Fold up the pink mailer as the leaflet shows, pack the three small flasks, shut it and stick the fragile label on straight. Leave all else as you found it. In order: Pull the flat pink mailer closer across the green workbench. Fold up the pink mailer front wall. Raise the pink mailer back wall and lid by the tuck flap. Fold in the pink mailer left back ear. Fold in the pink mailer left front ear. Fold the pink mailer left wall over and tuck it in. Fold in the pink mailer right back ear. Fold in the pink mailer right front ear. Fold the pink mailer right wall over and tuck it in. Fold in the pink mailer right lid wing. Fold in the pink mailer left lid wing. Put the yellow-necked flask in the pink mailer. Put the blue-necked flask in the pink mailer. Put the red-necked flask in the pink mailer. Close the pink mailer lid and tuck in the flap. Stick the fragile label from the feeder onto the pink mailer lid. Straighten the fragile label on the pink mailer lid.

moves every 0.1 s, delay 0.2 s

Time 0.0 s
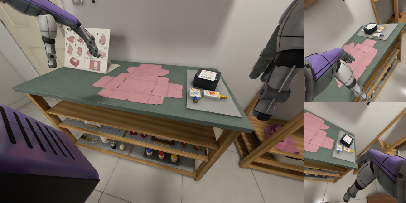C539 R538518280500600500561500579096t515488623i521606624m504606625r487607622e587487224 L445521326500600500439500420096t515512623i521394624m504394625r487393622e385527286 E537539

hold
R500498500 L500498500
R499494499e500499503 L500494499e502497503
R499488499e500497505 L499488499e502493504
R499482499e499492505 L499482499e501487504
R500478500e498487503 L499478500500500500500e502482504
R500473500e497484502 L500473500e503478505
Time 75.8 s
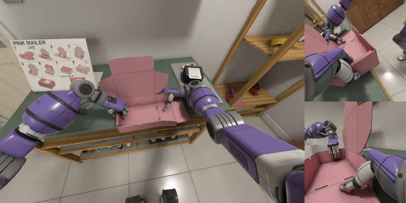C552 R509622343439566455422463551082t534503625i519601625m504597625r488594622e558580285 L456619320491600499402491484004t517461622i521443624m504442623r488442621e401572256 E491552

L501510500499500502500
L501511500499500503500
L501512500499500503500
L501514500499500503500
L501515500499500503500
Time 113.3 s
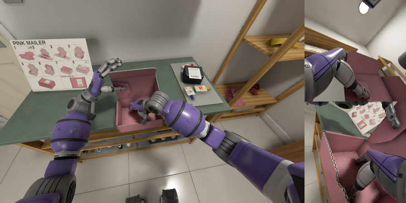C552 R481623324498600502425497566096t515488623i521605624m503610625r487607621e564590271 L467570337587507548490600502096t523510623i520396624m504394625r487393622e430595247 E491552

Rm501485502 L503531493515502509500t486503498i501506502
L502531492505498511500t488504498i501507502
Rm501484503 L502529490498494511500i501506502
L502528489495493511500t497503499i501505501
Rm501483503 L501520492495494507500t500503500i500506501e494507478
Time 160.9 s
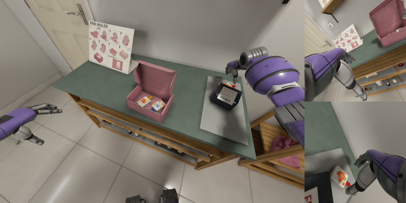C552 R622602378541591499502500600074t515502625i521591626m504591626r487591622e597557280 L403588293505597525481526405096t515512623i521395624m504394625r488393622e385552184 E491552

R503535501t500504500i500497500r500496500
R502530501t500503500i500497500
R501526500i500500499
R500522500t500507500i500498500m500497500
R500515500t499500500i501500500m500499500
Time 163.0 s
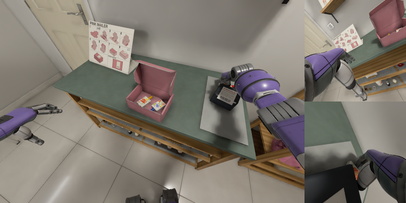C552 R623620378541591499504499600048t515516624i521579625m504580625r487576622e591562283 L403588293505597525481526405096t515512623i521395624m504394625r488393622e385552184 E491552

Rr500497500
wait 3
R500487500
R500472500
R501455500500501500500
R498448498e517483495
R487446492500499500500
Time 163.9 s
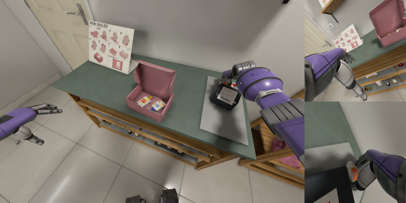C552 R623613378541591499504500600047t515516624i521578625m504579625r487574622e594560281 L403588293505597525481526405096t515512623i521395624m504394625r488393622e384552184 E491552

R474454483500497500500
R460475472499497500500
R451491465499496501500
R445501462499496501500
R444502461500495501500
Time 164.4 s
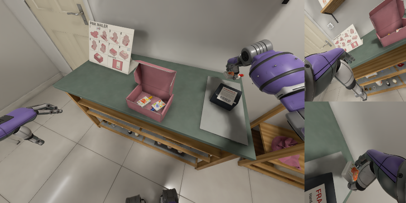C552 R611593370541591500501500600047t515516624i521578625m504579625r487574622e604557271 L403589293505597525481526405096t515512623i521395624m504394625r488393622e385552184 E491552

R444503461500495500500
R443503461499496500500e504505490
R442503461499496501500
R444502462499495501500
R444502462499495500500
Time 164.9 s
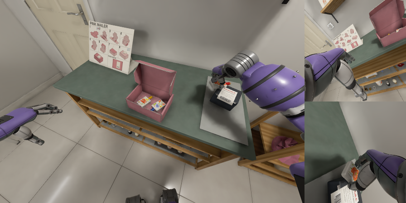C552 R582594350541591504493499600047t515516624i521578625m504579625r487574622e608560264 L403588293505597525481526405096t515512623i521395624m504394625r488393622e384552184 E491552

R443503461499496500500
R443503462499496501500
R444502462499495501500
R445502463499495500500
R446502464500496500500
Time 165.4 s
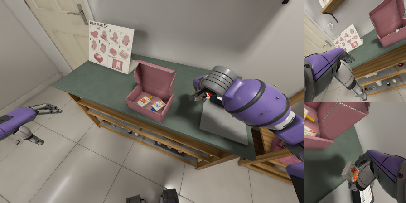C552 R553595331540591507484499599047t515516624i521578625m504579625r487574622e599571266 L403588293505597525481526405096t515512623i521395624m504394625r488393622e385552184 E491552

R456502470500497500500e468518512
R469500479499498500500e477510511
R477500485499498500500e487496516
R477500486500497501500e498472532
R485501490500498500500e504465532
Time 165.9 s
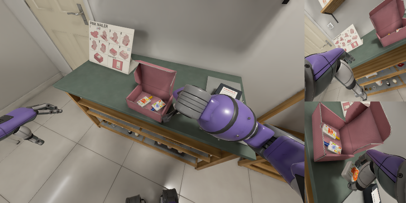C552 R532595316540591509479500598047t515516624i521578625m504579625r487574622e585578273 L403588293505597525481526405096t515512623i521395624m504394625r488393622e385552184 E491552

R495501495499500500500e503477519
hold
hold
R484500503e488487518
R467502507e473478533
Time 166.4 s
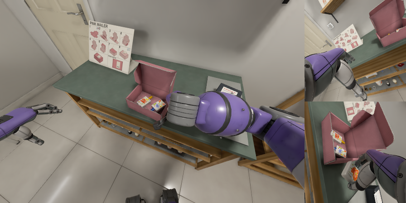C552 R527596313540591510477500597047t515516624i521578625m504579625r487574622e586568281 L403588293505597525481526405096t515512623i521395624m504394625r488393622e384552184 E491552

R453502513e457482536
R450503519e451494525
R451504530e453498518
R458506540e461497513
R467514545e469498509
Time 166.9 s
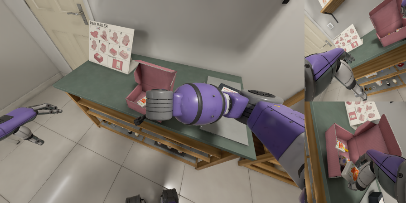C552 R508597320540591509477500597047t515516624i521578625m504579625r487574622e567562295 L403588293505597525481526405096t515512623i521395624m504394625r488393622e385552184 E491552

R476521543e477500504
R490528533
R501530520
R505528510m500495498
R504521504
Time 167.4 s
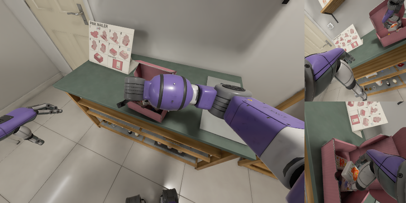C552 R495607339540591509477501597047t515516624i521578625m504579625r487574622e557563297 L403589293505597525481526405096t515512623i521395624m504394625r488393622e385552184 E491552

R501518501
R500516500t500511498i500493499m500497499
R500510500t500504500i500498500m500499500r500499500
Rt500499500i500501500m500501500r500501500
Rt500499500i500502500r500502500
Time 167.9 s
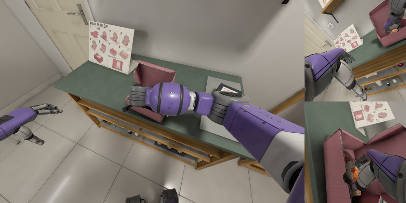C552 R496617341540591509477500597048t515515624i521578625m504579625r487574621e557567295 L403589293505597525481526405096t515512623i521395624m504394625r488393622e385552184 E491552

Rt500499500i500502500m500502500r500503500
Rt500498500i500502500m500503500r500504500
Rt500496500i500504500m500504500r500505500
Rt500497500i500504500m500502500
Ri500504500
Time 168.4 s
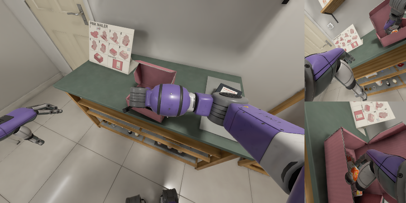C552 R496617341539591510477500597053t515513624i521580625m504582625r487577621e557567295 L403589293505597525481526405096t515512623i521395624m504394625r488393622e385552184 E491552

R500501500i500503500
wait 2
Ri501502500e499506497
Re497519488
Ri501501500e494529480
R500501500e491532476
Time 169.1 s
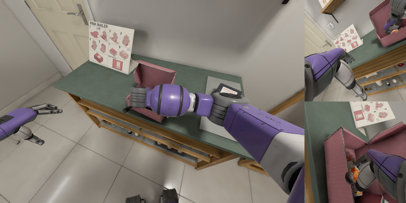C552 R496617341539591510477500597058t515510624i520584625m504583625r487580621e557570293 L403588293505597525481526405096t515512623i521395624m504394625r488393622e385552184 E491552

Re488532473
Ri500499500e485530472
Re482528470
Re479526469
Ri501499501e476523469
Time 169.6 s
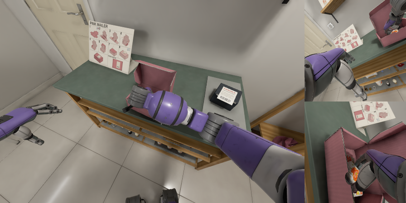C552 R496617341539592509477500597059t515510624i521585625m504583625r487580621e550585280 L403588293505597525481526405096t515512623i521395624m504394625r488393622e385552184 E491552

Ri501498501e473521468
Re477515474
hold
R501502500
Ri500498500
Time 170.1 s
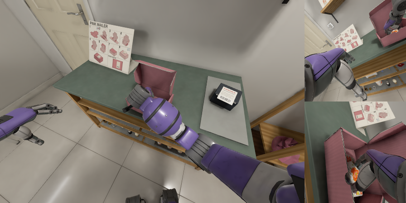C552 R496617341539592510477500597058t515510624i521584626m504583625r487580621e539594268 L403588293505597525481526405096t515512623i521395624m504394625r488393622e385552184 E491552

hold
Ri500498499
Le505512500
Le512527502
Le518538504
Le520540507
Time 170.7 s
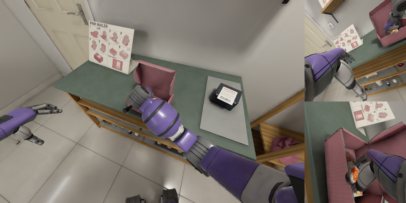C552 R496617341539592510477499597058t515510624i521583625m504583625r487580621e539594267 L403588293505597525481526405096t515512623i521395624m504394625r488393622e387557185 E491552

Le522541511
L500500500e525541514
Le527539517
Le528536521
Ri500498501 Le527533523
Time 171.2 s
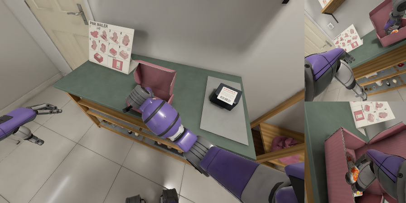C552 R496617341539591510477499597058t515510624i521583625m504583625r487580621e539594267 L403588293505597526481526405096t515512623i521395624m504394625r488393622e399578190 E491552

Le518521516
Ri501499501
hold
hold
R501491499 L517493507501502500500
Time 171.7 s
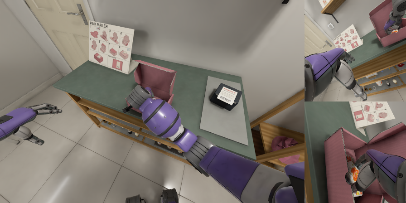C552 R496617341539591510477499597058t515510624i521583626m504583625r487580621e539594267 L403588293505597526481526405096t515512623i521395624m504394625r488393622e407587197 E491552

R500480498t500498500i501502500m500502500r500504500 L534486515501504500500
R497468493500498501500r500506500 L548480521502505499500e493502529
R496465485500495503500t500498500i499503499m500503500r500506500 L552479523502506499500e494503536
R500467478501490507500t500495500i499505499m500505500r500506500 L555477524503507499500e495502543
R508473475502485510500e529507491 L556476524503507499500e496500549
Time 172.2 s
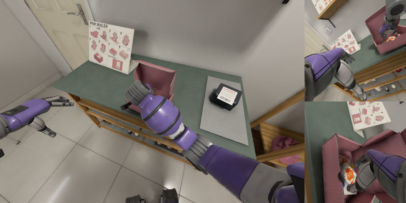C552 R495606337537592511474499596061t515509624i521585626m504585625r487585621e539593269 L420582300507596527475528407096t515512623i521395624m504394625r488393622e404587207 E491552

R516485475502482512500i500503500e547508488 L556477524503506498500e501500553
R521493476501481513500e554507480 L555477524503506498500e508499557
R524498477501480514500e556505472 L555478524503507499500e515498559
R526499478502480514500t500498500i500502500m500502500r500503500 L554478523503507499500e521496559
R530500480502481514500t500492500i500508500m500508500r500508500 L554478523502507499500e527494557
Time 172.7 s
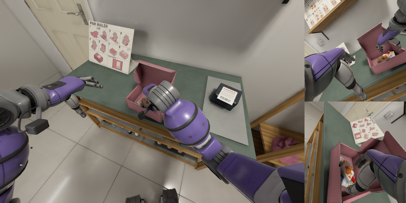C552 R502598325512597523447487584070t515504624i521589625m504589625r487589621e561596260 L449570312512594530465533412096t515512623i521395624m504394625r488393622e406587235 E491552

R534500482501481513500t500487499i500513500m500513500r500513500 L555478524502506499500
R539501484501480513500t500487499i500511500m500514501r501514500 L555480527502506499500
R542503486502480514500t500491499 L554483529501505500500
R542507490502481514500i500503499m500504500r500504500e563457467 L553488534498503501500
R540511495502483513500e548458476 L553493538495502502500e529471544
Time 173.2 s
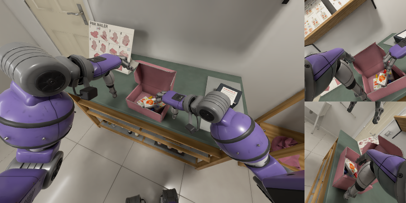C552 R518599316481595525426469560096t515489623i521604625m504605626r488606621e594586241 L478559325516594531456535417096t515512623i521395624m504394625r488393622e423581263 E491552

R531515501501488510500 L549502541492501504500e514457542
R521516504501492507500 L543509543489500506500e508448540
R510511503 L530518538486499507500e512455532
L519520531485500506500e519469522
L509514518490500504500
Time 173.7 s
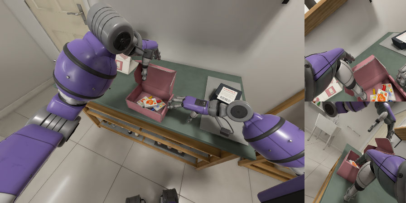C552 R531605315462590521421456543096t515487623i521603625m504606625r487607622e607574233 L501561344507599515453516413096t515512623i521395624m504394625r488393622e434560284 E491552

hold
hold
L498501500
R500501500
hold
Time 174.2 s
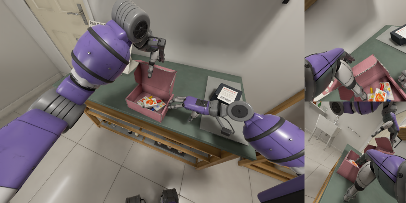C552 R531604315462590521421456543096t515487623i521603625m504606625r487607622e607574234 L503564348503600506452507412096t515512623i521395624m504394625r488393622e438556287 E491552

hold
L499501500
hold
hold
hold
hold
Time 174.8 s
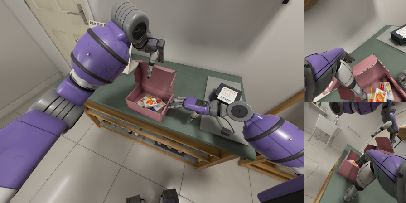C552 R531605315462590521421456543096t515487623i521603625m504606625r487607622e607574233 L503565349503600506452507412096t515512623i521395624m504394625r488393622e437556287 E491552

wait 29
R495507503 L501508501498500501500
R491514505 L501515501496500502500
R492516504 L501520502495500502500
R497513502 L500517500496500502500
R499511500 L495510490497500502500
R500511500 L489504479497500502500t500499500m500501500r500501500
R500511499i500504499 L485503473497500502500i500501500e476501493
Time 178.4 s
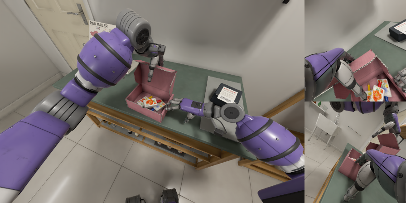C552 R528610316462590522421456543096t515487623i521603625m504607625r487607622e604578234 L503572348500600500452500412096t515512623i521395624m504394625r488393622e438558286 E491552

Rm499497501 L484506472496500502500t500497501i500501500m500503500r500503500e474499493
Ri500503499m500495502 L485510474495500502500t500497501i500504501m500503500r500503500e478503492
Rm500492502 L487516475494500502500t500495501i500505501m500501500
Rm500490503 L489520479495500502500t500490502i500508502m500502501r500506500
Ri501499500m500488503 L492525484496500502500t500490502i500507502m500502501
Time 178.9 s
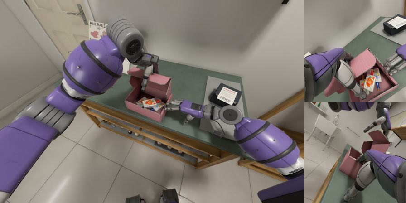C552 R528612317460589523422454543096t515487623i521608623m504613623r487607622e603579233 L496575335497600494453493412096t515509624i521395624m504395625r488397622e428561282 E491552

Rm500487503 L497527497500500500500i500507502m500503501r500505500
Ri501498500m500485503 L503527506505500497500t500495500m500502500
Ri501498501m500484503 L503523508512500494500
Ri501497501m500483503 L501517504517500491500t500497500
Rm500482504 L500513502518500490500t500497500i500503500m500501500r499502500
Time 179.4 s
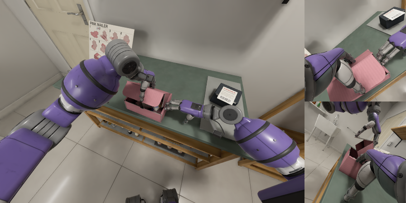C552 R528612317460589523422454543096t515487623i521607623m504613624r487607622e603579234 L494587331498600496453495412084t515500625i521402626m504399626r488403622e423569275 E491552

Rm500481504 L501511504516500491500t500497500i500503500m500502500
L503511507511500495500t500497500r500502500
Ri500498501m500480503 L504511509507500497500t500496500i500502500m500502500r500502500
Ri500499500m500480503 L504508508503500499500m500502500r500502500
Ri500497501m500479503 Lt500496500i500502500m500502500r500502500
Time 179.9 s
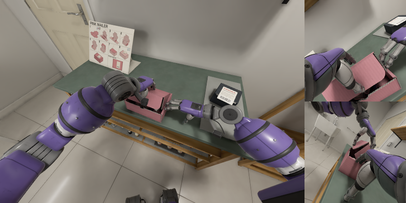C552 R528611317460588523422453542096t515488623i522605624m504611625r487607622e603579234 L495594334511597520454523414079t515498625i521406626m504400626r487405622e419578265 E491552

Ri500497501m500478503 L501502503500500500500t500496500i500502500m500502500r500502500
Ri500494502m500478502 L501501502t500496500m500502500r500502500
Rm500477502 Lt500495500i500502500m500502500r500502500
R500501501500500500500i499495501 L500501501500500500500m500502500r500502500
Ri499494501m501477502 L500501501t500495500i500502500m500502500r500502500
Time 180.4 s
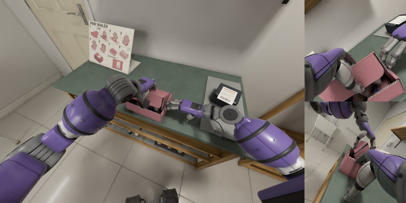C552 R528611317459588523422453542096t515488623i521603625m504610625r487607622e603579234 L496595335511597521454524415074t515495625i521409626m504403626r487408622e419578265 E491552

Ri500499500 Lt500495500i500503500m500502500r500502500
Ri500505499m500506500 Lm500502500r500502500
Ri500506499m500516499 Lt501495500i500503500m500502500r500502500
R500500500m500516498 Li500504500m500502500r500502500
R500500500499500499500i501505498m500509498 L501502500t501495500
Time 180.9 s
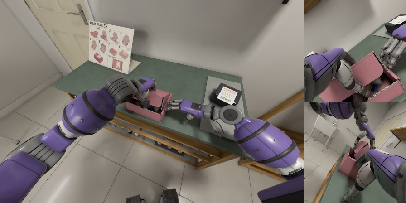C552 R528611317459588524423453542094t515488623i521601625m504593627r487607622e603579233 L496595335511597521454524415070t515493625i521410626m504406626r487411622e419578265 E491552

R500504500498500498500 L502507501498500501500t501495500m500502500r500502500
R501507499497499497500i501504498m500504500 L502511502497500501500t501495500i500505500
R501506499497499497500 L500511500495500502500
Rm500504500 L499510497494500503500
R499504500499500498500 L498509496495500503500t501494500
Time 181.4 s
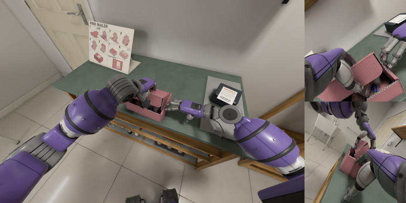C552 R528612317461589522422455543096t515488623i521606624m504605625r487607622e603579235 L496597336510598519454522414067t514492625i520411626m504409626r488414622e420578266 E491552

L498508496496501502500t500496500i501503500
Rm499504499 Lt500498500i501502500
Lt499499500m500501500
Lt499499500i501502500m500501500
hold
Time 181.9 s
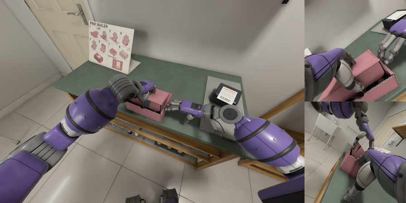C552 R529612316461590521421456543096t515488623i521606624m504605625r487607622e604579234 L495599334508599514453516413070t516494625i521410625m504407625r488414622e420578266 E491552

L500503500t499495500i500503500
Lm500501500
Lt500490500i500505501m500502500
Ri500501500 Lr500501500
Rm500504500 Lt500491500
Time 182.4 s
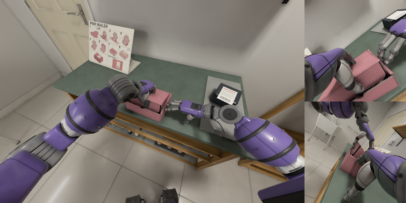C552 R528612316461590521421456543096t515487623i521606624m504606625r487607622e604579234 L495599334508599514453516413072t515495624i520410625m504407625r488414622e420578266 E491552

Lt500493500
Lt500495500i501505500
Rm500502500 L497504494501500500500
L493504486503500498500
Ri500498501 L490506480504500497500t500497500i501504500
Rm500501500 L489507481504500498500t501498500i500503500m500501500
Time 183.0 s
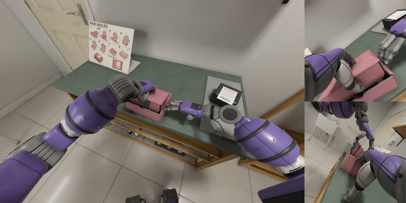C552 R528613316461590521421456543096t515487623i521608623m504608625r487607622e603579234 L495599333508598516453518414070t514494624i521410625m504407625r487414622e418579263 E491552

Ri500496501 L490509483t500505500i500500501m500503500r500495500
L491511484501500500500m500504500
Ri500496501m500500499 L494509489t500504500i500501500
R500503500 Lm500504500r500499500
R500503500i500497501 Lm500504500
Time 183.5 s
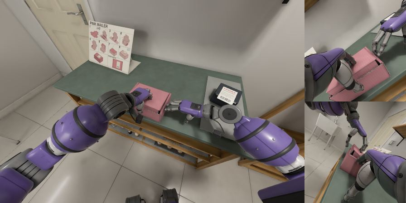C552 R528612316461590521421456543096t515487623i521607624m504607626r487607622e604579235 L490603324512597522454524415070t515495624i521410626m504409625r487410622e411582253 E491552

hold
R500500500500500500500 L500500500500500500500
Lm500504500
Rm501501500
Ri500503499
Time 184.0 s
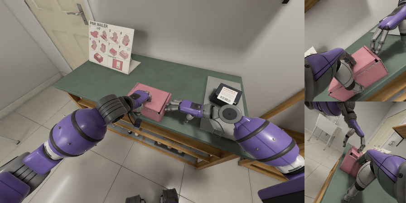C552 R528612316461589521422455543096t515488623i521602625m504606625r487607622e603579234 L490603323512597522454525415069t515495624i521411625m504411625r487410622e411582253 E491552

hold
Ri500505498 L500502500m500501500
R500502500m500501501 L498510496
R500501499500500499500 L495517492499500500500
R502491498 L496514493
R506478496500503500500 L498504497m501501500
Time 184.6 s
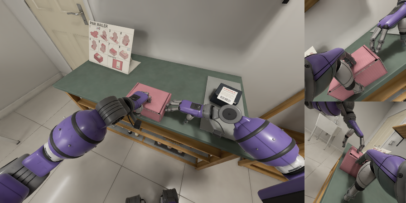C552 R528613316462590521421456543096t515488623i521602626m504607626r487607622e603579234 L489607322512597521454524415069t515495624i521411625m504412625r487410622e410583250 E491552

R514469489500510501500m500499500 L499493499
R520467482501516502500e515481463 L498480500499502500500
R520471480501517502500m500499499 L493465501502507499500
R516478484501514501500 L487459500504513498500m499499500
R509488492501509501500 L486464500504514497500
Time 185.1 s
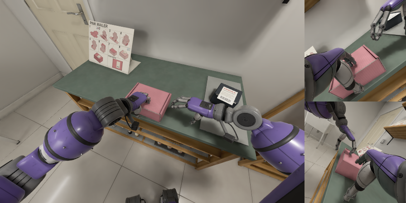C552 R535599310465589529431454556096t515488623i521601626m504606626r487607622e609571222 L487600321513597522450525417069t515495624i521411625m505412625r487410622e407580252 E491552

R503496498 L488473501503512497500
R501500500 L493486501501507498500m500499500
L497494501
L500500500500501500500
hold
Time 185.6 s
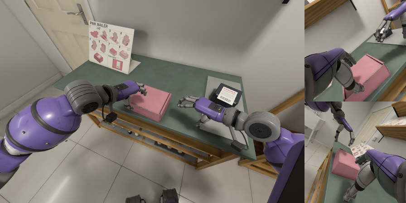C552 R538596308466588532436453561096t515488623i521601626m504606625r487607622e608571216 L483588321520595523438531427069t515495624i521411625m504411625r487410622e399571252 E491552

hold
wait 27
B500501498
B499504489
B499509473
B499515456
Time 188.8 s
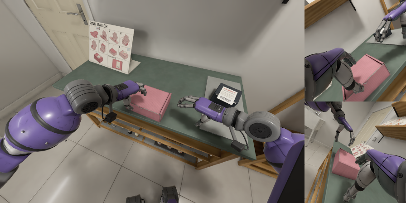C552 R538596308466588532436453561096t515488623i521601626m504606625r487607622e608571216 L483588321520595523438531428069t515495624i521411625m504411625r487410622e398571252 E491552

B498521441
B498524433
B498526428
B498525429
B498523433
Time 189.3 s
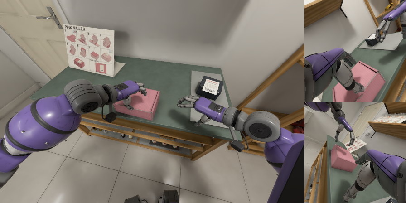C552 R538596308466588532436453561096t515488623i521601626m504606625r487607622e608571216 L483588322520595523438531428069t515495624i521411625m504411625r487410622e399571253 E491552

B498519444
B499515459
B499509475
hold
hold
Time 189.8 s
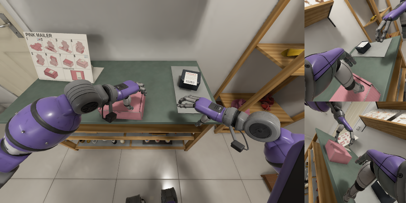C552 R538596308466588532436453561096t515488623i521601626m504606625r487607622e609571216 L483588322520595523438531428069t515495624i521411625m504411625r487410622e399571252 E491552

hold
hold
hold
hold
hold
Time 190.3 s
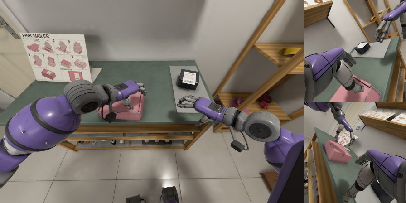C552 R538596308466588532436453561096t515488623i521601626m504606625r487607622e608571216 L483588322520595523438531428069t515495624i521411625m504411625r487410622e399571252 E491552

hold
Ri499504498m499493501r500498500
Ri498504498m500467495r500480501
Ri496504498m501445473r501449487
Ri496504498m502451456r502439457
Rm503474461r503459448
Rr501487462
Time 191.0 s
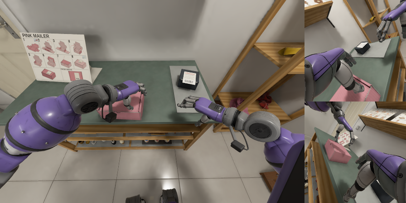C552 R538596308466588532436453561077t515488623i518601625m504558608r488566615e608571216 L483588322520595523438531428069t515495624i521411625m504411625r487410622e399571252 E491552

Rm500498493r501499485
Rm500500495r500501495
hold
hold
hold
